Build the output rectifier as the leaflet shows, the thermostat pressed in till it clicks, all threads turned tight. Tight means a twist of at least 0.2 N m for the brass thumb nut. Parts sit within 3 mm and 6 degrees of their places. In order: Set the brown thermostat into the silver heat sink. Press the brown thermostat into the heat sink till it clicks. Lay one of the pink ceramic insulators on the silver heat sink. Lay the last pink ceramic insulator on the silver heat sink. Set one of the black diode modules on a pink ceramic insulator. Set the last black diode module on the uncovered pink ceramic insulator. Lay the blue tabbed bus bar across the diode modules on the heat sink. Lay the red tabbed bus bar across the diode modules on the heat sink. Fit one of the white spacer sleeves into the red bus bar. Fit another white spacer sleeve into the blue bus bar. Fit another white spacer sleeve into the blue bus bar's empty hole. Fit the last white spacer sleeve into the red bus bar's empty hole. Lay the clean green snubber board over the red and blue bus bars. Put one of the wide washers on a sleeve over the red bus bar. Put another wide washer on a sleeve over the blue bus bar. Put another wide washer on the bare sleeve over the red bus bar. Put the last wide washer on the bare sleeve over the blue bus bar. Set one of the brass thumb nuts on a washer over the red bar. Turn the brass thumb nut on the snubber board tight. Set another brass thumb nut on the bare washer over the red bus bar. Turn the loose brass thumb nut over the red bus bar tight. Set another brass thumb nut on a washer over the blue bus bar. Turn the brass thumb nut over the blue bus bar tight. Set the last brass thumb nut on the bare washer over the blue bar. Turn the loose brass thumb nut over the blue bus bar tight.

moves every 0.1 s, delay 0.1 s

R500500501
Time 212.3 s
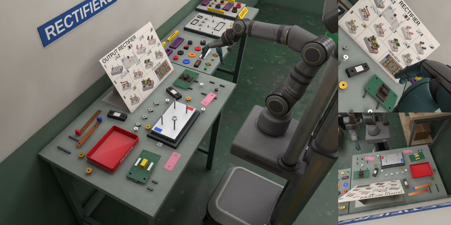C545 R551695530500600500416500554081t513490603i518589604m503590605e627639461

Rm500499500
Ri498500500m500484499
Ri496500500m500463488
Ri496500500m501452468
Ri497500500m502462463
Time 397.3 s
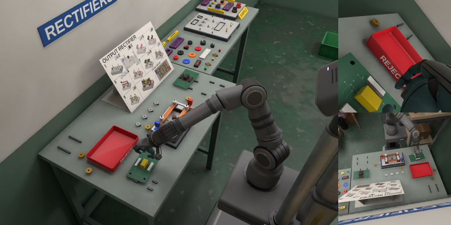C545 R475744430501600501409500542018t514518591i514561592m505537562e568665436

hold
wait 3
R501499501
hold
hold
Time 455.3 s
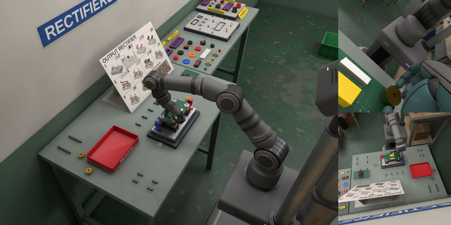C545 R506732466495600504583507444021t513516590i514562591m505536562e555679444

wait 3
Rt501505500i500495500
R501500500500501500500
hold
R501500500500504500500i501495500
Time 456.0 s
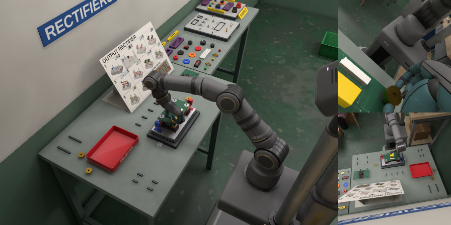C545 R506732466495600504582507444016t514519590i514559591m505536562e555679444

R501500501500512500500t501502500i501495500
R500500501499523500500t500497500
R500500501498541500500t500501499i500498499
R499500501497557499500t501505498i501495497m500500498
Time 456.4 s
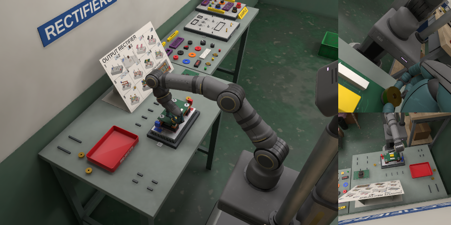C545 R506732466495600504575507434013t514520591i515555592m505536562e556679445

R499499502496568498500t501509497i501493496m500500497e522484503
R499499502495572499500
R500499502495573500500t501509497i501491497m500500497
R500499502497574501500m500500497
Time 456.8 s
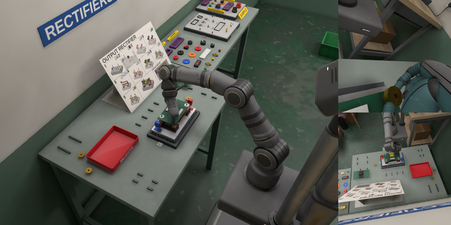C545 R506732467500600502502502400012t514522590i515555591m505537559e563674447

R500499501498574501500
R500499501499574500500m500500497
R500499501500573500500
R501499501500572500500
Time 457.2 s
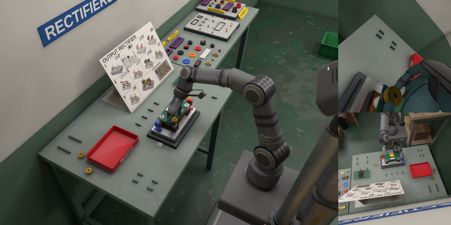C545 R506732467500600500424500435011t514522590i514555592m505537556e576663437

R501500501500569500500m500500498
R501500501500565501500
R501500501501558500500
R501500501501550500500i502490495m500501499
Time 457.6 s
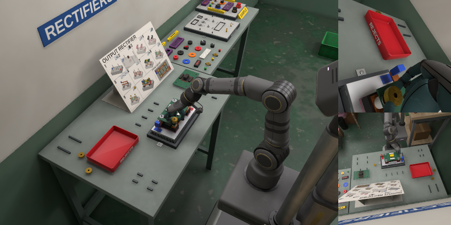C545 R506732467501600500401501511011t514523590i514555592m505537554e588657423

R501499501501545500500
R500500500501542501500
R500500500501543500500
R500500500501544500500
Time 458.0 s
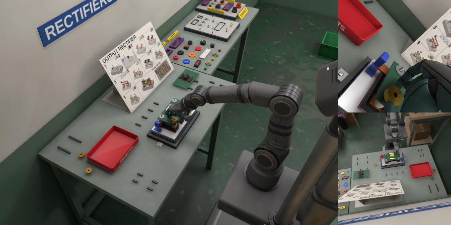C545 R506732467500600499421501561011t514523590i515556592m505538553e592656418

R500499501501546500500
R501499501501554500500
R501499501501563499500
R500499501502570499500
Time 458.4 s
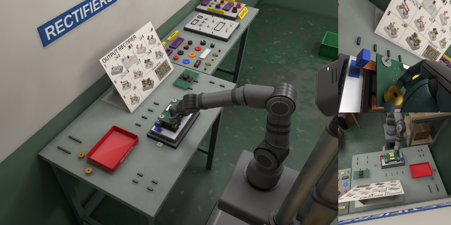C545 R506732467500600498458502591011t514523590i515556592m505538553e588657419

R500499500502573499500
R500499500502574499500
R500499500501574499500
R500499500500574500500e452533527
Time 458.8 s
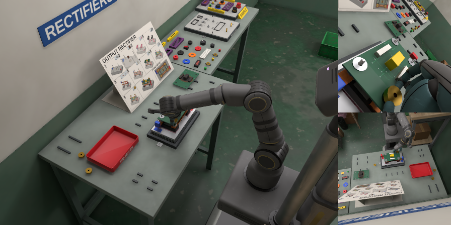C545 R506732467499600499550501587011t515523590i515555592m505538553e572662428

R500499500499573502500
R500500500498573503500
R501500500499570504500e476524512
R500499500499551503500
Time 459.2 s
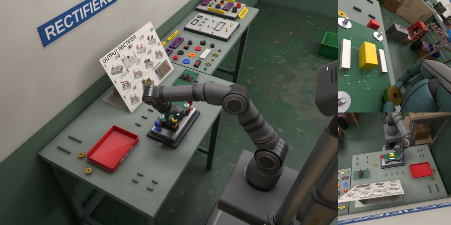C545 R506732466496600499598504518011t514522590i515555591m505538553e558672437

R500499500500528502500
hold
hold
hold
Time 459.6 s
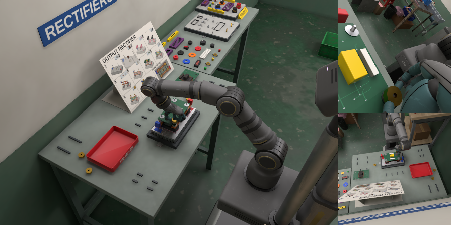C545 R506732466494600501598506483011t514522591i515555591m505538553e554676438

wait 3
R501498500
hold
hold
R501498500500498500500t500507498i501492497
R501498500500494500500t500503499i500497499
R501497501500483499500t500499500i500501500
R501497501500470498500
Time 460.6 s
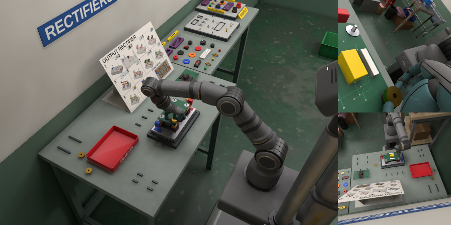C545 R506732466494600500599506485012t514522591i514555592m505538553e555676438

R501496501501453497500t499498499i500502499
R501496501502439496500t499497499i500502499
R501497501502431497500t499494501i500506500m500500501
R501498501502428498500t499495500i499506500m500499504
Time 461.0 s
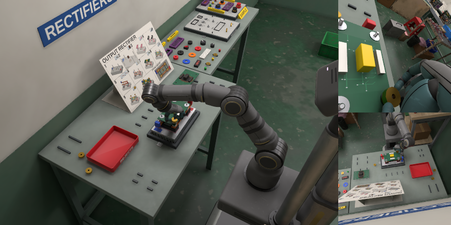C545 R506731467497600499595503532015t514520591i514557591m505538553e558672434

R501499501501428499500t499498500i499504500m500499506
R500499501501428499500t500500499m500499506
R500499502501428500500m500500505
R500500501500429500500t500501500m500500504
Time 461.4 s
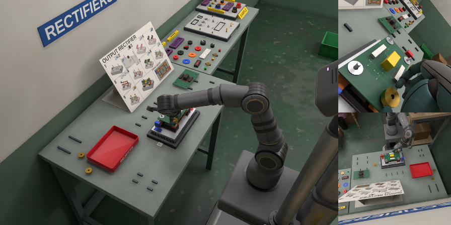C545 R507731467500600499538501593021t513516591i514563591m505536558e573661426

R500500501500433500500
R500500501500437500500
R499499501500443501500
R499499502500449501500
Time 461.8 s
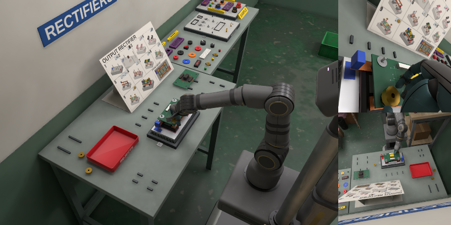C545 R507731467501600499459501591021t514516591i514563591m505536562e588657419

R499499502500455501500
R499499502501457501500
R499499502500456500500
R498499501500454500500
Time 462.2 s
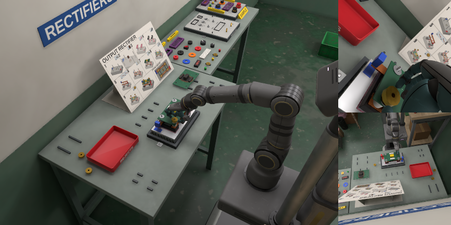C545 R507731467501600499416501555021t514516591i514563591m505536562e592656418

R497499501500451501500
R497500500500444501500
R498499500500436501500
R498499500500430501500
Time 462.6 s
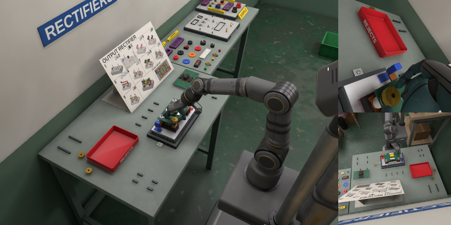C545 R506731467501600500400501501021t514516591i514563591m505536562e588657423

R498499499499428501500
R499500499499427501500
R500501499499427500500
R501501499500428500500
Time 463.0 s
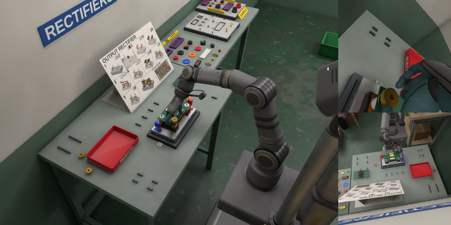C545 R505731467500600501432501427021t514516591i514563591m505536562e574663435

R501500499501428499500
R501500499503428500500
R501501499504428501500
R501501499504429502500
